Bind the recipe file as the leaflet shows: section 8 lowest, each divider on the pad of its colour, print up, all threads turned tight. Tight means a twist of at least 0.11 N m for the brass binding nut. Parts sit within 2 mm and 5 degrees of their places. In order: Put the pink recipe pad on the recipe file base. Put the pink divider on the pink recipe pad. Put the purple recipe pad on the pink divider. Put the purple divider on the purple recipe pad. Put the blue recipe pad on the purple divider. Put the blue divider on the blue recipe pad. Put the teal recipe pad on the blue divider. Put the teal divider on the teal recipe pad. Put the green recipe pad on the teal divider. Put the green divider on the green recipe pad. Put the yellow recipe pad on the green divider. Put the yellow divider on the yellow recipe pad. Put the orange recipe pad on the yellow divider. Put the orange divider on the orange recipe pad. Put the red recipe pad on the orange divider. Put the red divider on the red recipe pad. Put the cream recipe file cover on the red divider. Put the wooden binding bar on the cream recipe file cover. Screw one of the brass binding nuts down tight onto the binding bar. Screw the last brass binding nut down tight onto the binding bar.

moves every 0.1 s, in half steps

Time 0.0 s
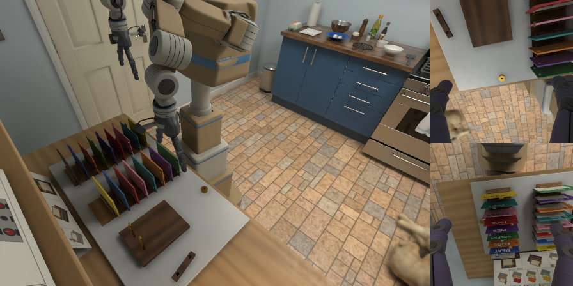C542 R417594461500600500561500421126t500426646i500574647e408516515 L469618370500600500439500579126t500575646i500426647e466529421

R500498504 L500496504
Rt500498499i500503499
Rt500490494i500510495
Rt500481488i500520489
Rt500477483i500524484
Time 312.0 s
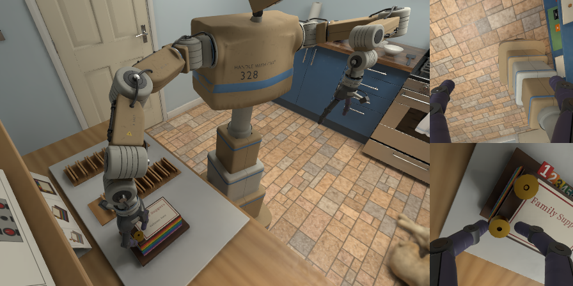C542 R448661327500600500519500598033t500475646i500525646e447570378 L623626436498600502412499453126t500572646i500429647e659547473

R500496504500388500500e508502497
R500494504500388500500
R500496504500390500500e509506495
R502496505500388500500
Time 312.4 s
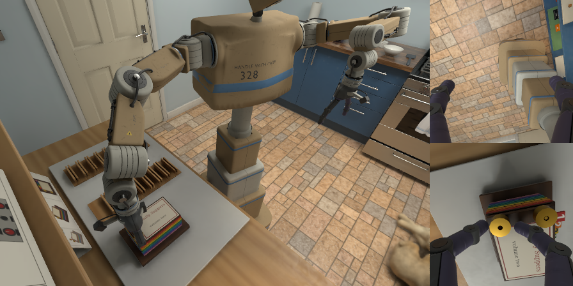C542 R448661326500600500440500580033t500475646i500525646e447570378 L623626436498600502412499453126t500572646i500429647e659547473

R500498504500390500500e510504497
R503496503500390500500
R500496504500400500500e507502494
R500496504500438500500
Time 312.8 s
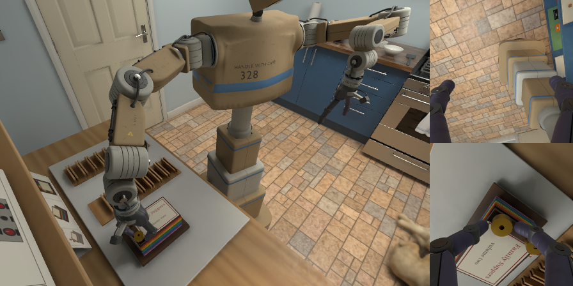C542 R448661326500600500401500513033t500475646i500525646e447570377 L623627436498600502412499453126t500572646i500429647e659547473

R500496506500478500500
hold
hold
R502496505500504500500t500506500i500494500
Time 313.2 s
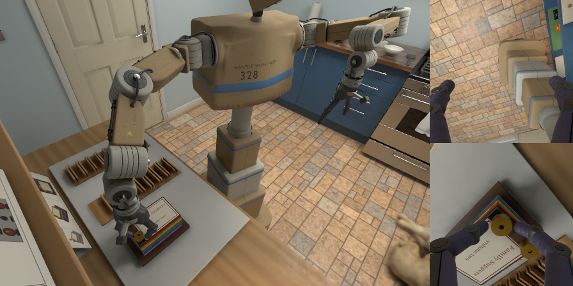C542 R448661327500600500400500504033t500475646i500525646e447570378 L623626436498600502412499453126t500572646i500429647e659547473

R502496505500508500500t500501500i500498500
R500496504500516500500t500505498i500493498
R500496506500524500500t500505500i500495500
R502496505500536500500t500504501
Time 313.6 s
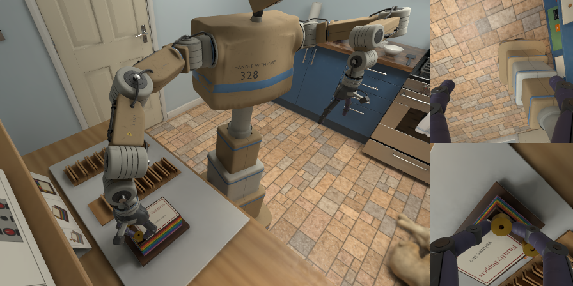C542 R448661327500600501401500514024t500479645i500520646e447570378 L623626436498600502412499453126t500572646i500429647e659547473

R500496504498552499500t500501500i500499500
R500498504498576499500t500504498i500492497
R500498506500598500500t500508496i500486494
R500496504500610500500t500509496
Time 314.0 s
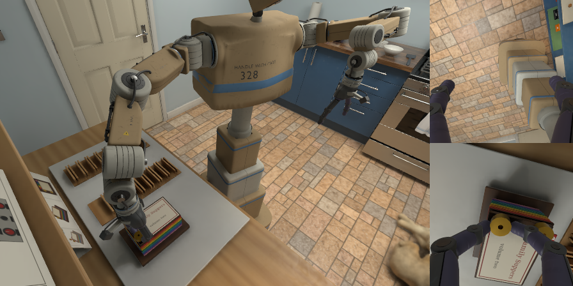C542 R448661327501600500422501563022t500480646i500518646e446572378 L623626436498600502412499453126t500572646i500429647e659547473

R502496505499612502500t500512496i500486495
R500496504499612502500
R500496506500614500500
R500496506500614500500t500511496
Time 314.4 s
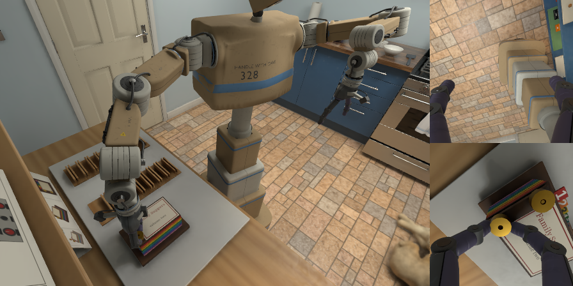C542 R448661326500600499494501600021t500480646i500518645e446574378 L623627436498600502412499453126t500572646i500429647e659547473

R499496508500612500500e510504496
R499496508500614500500e509498495
R499496508502612501500e514498493
R501496509500612500500e509502495
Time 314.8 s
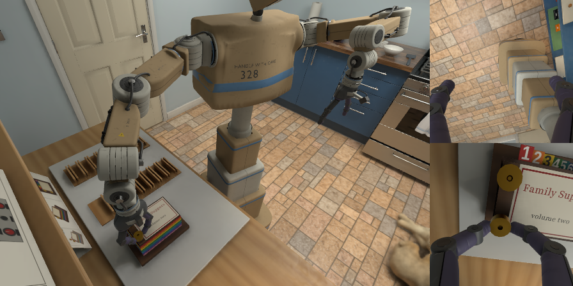C542 R448662326500600500569500572021t500480646i500517645e447574378 L623627436498600502412500453126t500572646i500429647e659547473

R501496509500614500500e509506495
R501496509500614500500e510502497
R503496508500612500500e511502494
R503496508500612500500
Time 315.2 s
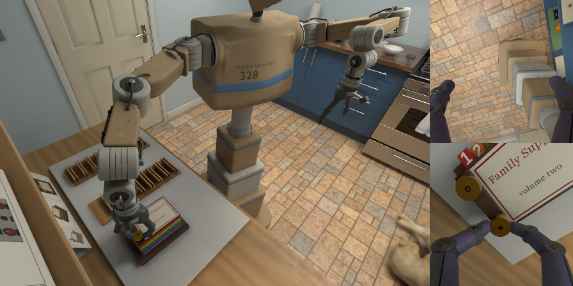C542 R447662326500600499600500497021t500480646i500517646e447575378 L623626436498600502412500453126t500572646i500429647e660547473

R505496509500612500500e511500494
R504496510501612498500e509500493
R505496509501612498500e513502495
R505496509500610500500e512502498
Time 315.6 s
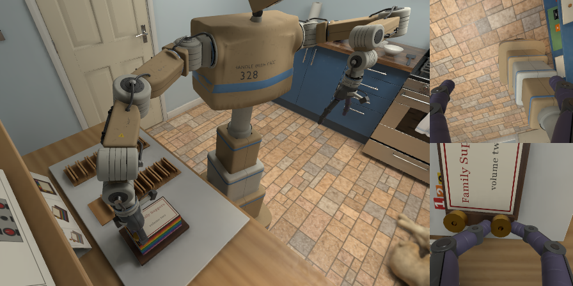C542 R447662326500600500565500424021t500480645i500518646e447575378 L623626436498600502412499453126t500572646i500429647e660547473

R507494509500614500500e510502497
R508496507500612500500e513504495
R508496507500610500500e512500496
R508496507498612499500e505502498
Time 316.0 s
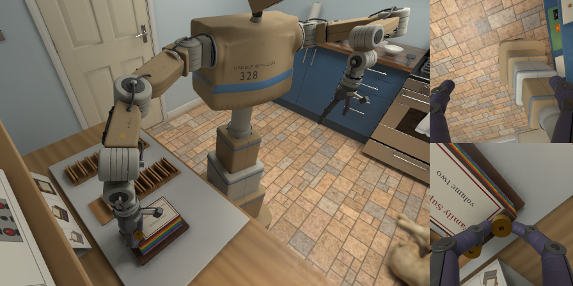C542 R447662327499600501488500401021t500481645i500519646e447575377 L623627436498600502412499453126t500572646i500429647e660547473

R507496505498608499500e508504497
R505496504500590500500e513506495
R505496504500568500500
R505496504498538499500
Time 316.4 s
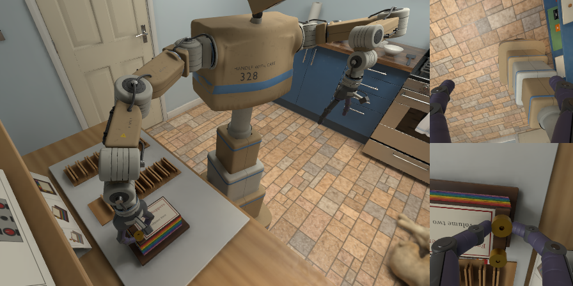C542 R447662327499600501429500430021t500481645i500519646e447575377 L623627436498600502412499453126t500572646i500429647e659548473

hold
hold
hold
R505496504500496500500t500507498i500488496
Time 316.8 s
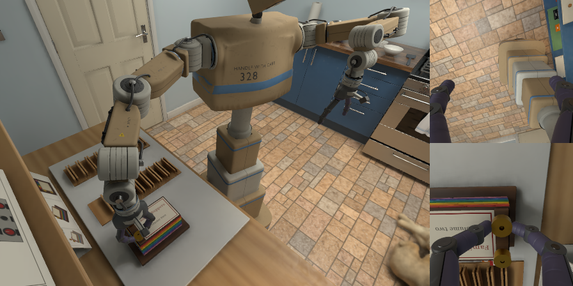C542 R447662327500600500425500434021t500481645i500519646e447575378 L623626436498600502412499453126t500572646i500429647e659548473

R505496504500492500500t500502499i500496499
R505496504501484498500t500499500i500501500
R505496504501476498500t500497500i500503500
R502496505500462500500t500496500i500504500
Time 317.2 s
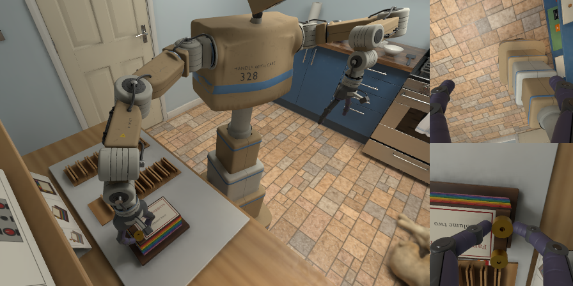C542 R448662327500600501434501425026t500479645i500522646e447575377 L623627436498600502412499453126t500572646i500429647e659548473

R501496507500446500500i500502500
R500496506500422500500
R500496504498402499500t500499500i500501500
R500496504500390500500
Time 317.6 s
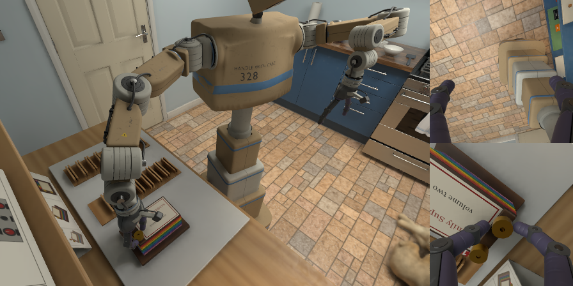C542 R448662327500600500489500401031t500476645i500524646e446574378 L623626436498600502412499453126t500572646i500429647e659548473

R500494504500388500500t500499500i500501500
R502496505500388500500t500498500i500501500e505484498
R502496505500390500500
R500496504500388500500
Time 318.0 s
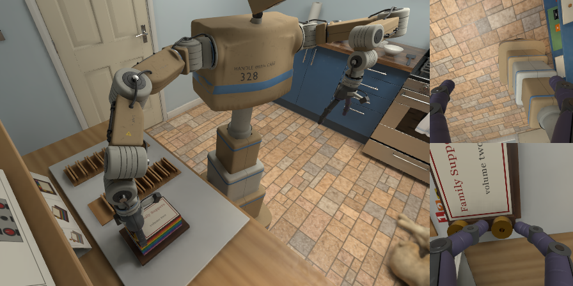C542 R448662327500600500566500425033t500475645i500525646e446571378 L623626436498600502412499453126t500572646i500429647e659548473

R500496504500386500500e506502496
R500496504500386500500
R500496504500386500500e507504499
R503496503500388500500
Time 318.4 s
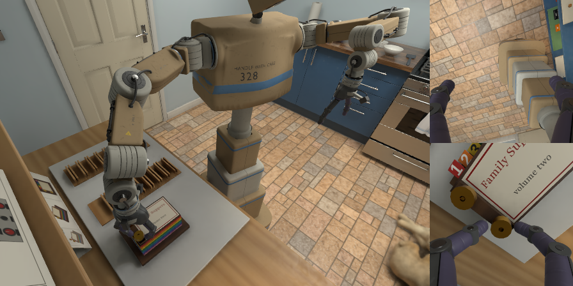C542 R447662327500600500600500499034t500474645i500525646e446570378 L623626436498600502412499453126t500572646i500429647e659548473

R502496505500388500500e507506499
R502496505500386500500
R500496506500390500500
R500496504500388500500e508504497
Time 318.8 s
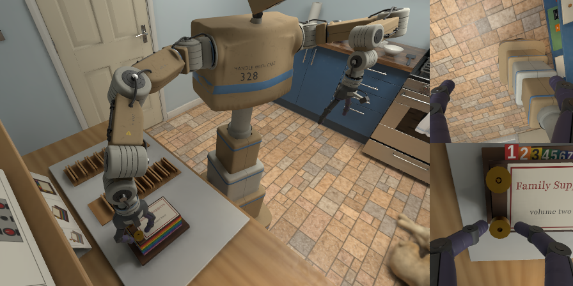C542 R448662327500600500569500572034t500474645i500525646e446570378 L623626436498600502412499453126t500572646i500429647e659548473

R501496503500388500500
R500496504500386500500e507506494
R503494503500386500500
R500496504500386500500e509504495
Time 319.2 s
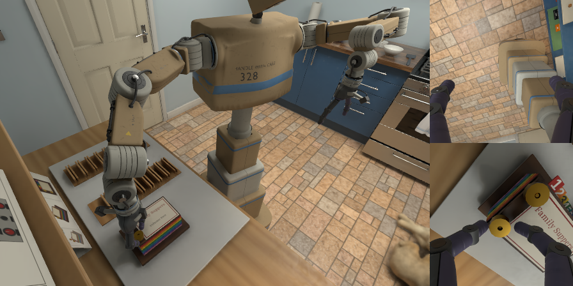C542 R448662327500600500493500600034t500474645i500525646e446570378 L623626436498600502412499453126t500572646i500429647e659548473

R500496504500386500500
R500496504500386500500e508506497
R503496503498388499500
R500498504500386500500e508504497
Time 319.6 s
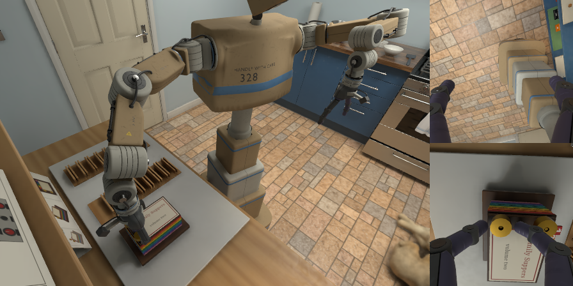C542 R448662327500600500422500562034t500474645i500525646e446571378 L623626436498600502412499453126t500572646i500429647e659548473

R500494504500388500500
R502496505500402500500
R502496505500418500500e509500495
R502496505500452500500
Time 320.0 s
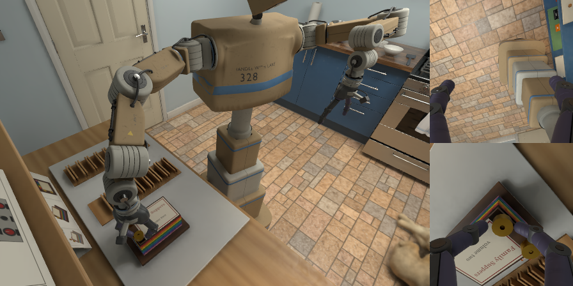C542 R448661327500600500400500500034t500474645i500525646e446570378 L623626436498600502412499453126t500572646i500429647e659548473

hold
hold
hold
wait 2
R500496504500504500500t500510500i500490500
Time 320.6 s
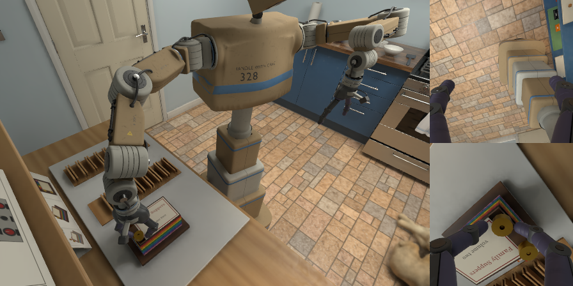C542 R448662327500600500400500498033t500475645i500524646e446570378 L623626436498600502412499453126t500572646i500429647e659548473

R500496504500508500500t500501500i500496499
R500496504500514500500t500505499i500491498
R500496504498522499500t500501500i500498499
R502496505498536499500t500506499i500492498
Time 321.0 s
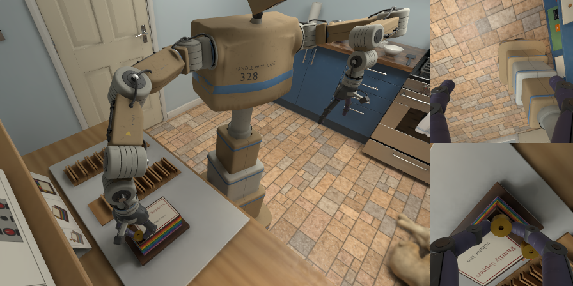C542 R447662327500600500401500511023t500479645i500519646e446570378 L623626436498600502412499453126t500572646i500429647e659548473

R501496507500552500500t500509498i500486496
R500496504500578500500t500510497i500484495
R502496505500600500500
R500496504500610500500t500511496i500484494
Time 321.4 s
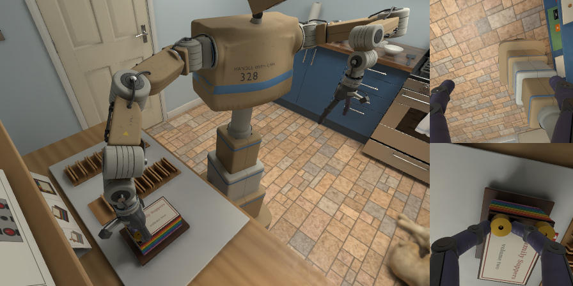C542 R448662327501600500425501567021t500480646i500518646e445572378 L623626436498600502412499453126t500572646i500429647e659548473

R500496504500610500500
R500496506499612502500
R500496506499616502500
R500496506500612500500
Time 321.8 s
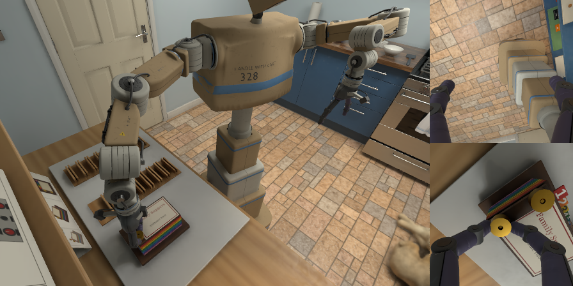C542 R448662327500600499499501600021t500480646i500518646e445575378 L623627436498600502412499453126t500572646i500429647e659548473

R500496506500614500500e510504496
R500496506500612500500
R499496508500612500500e509500495
R499496508502614501500e514500493
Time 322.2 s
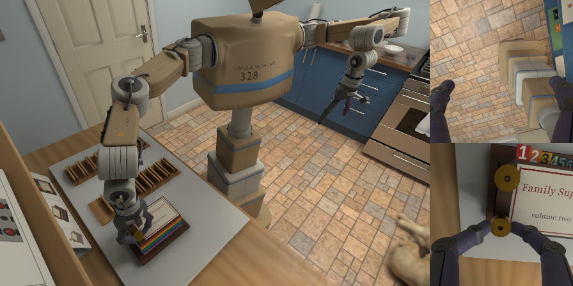C542 R447662327500600499573500568021t500480646i500517646e445575378 L623626436498600502412500453126t500572646i500429647e659547473

R499496508502612501500e514498493
R501496507500612500500e510502496
R501496507500612500500
R503496510500614500500e507502494
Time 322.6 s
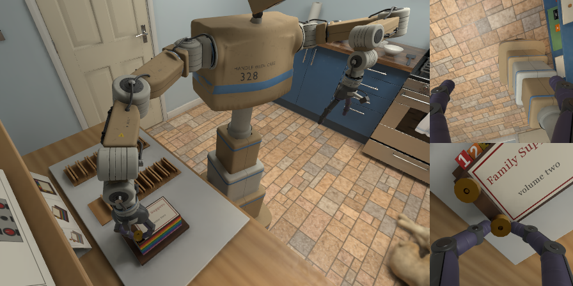C542 R447662326500600500600500492021t500480646i500517646e446575378 L623626436498600502412500453126t500572646i500429647e659548473

R503496510500614500500e506502496
R503496510500612500500e507498494
R503496510500610500500e509502495
R505496509500610500500e512504492
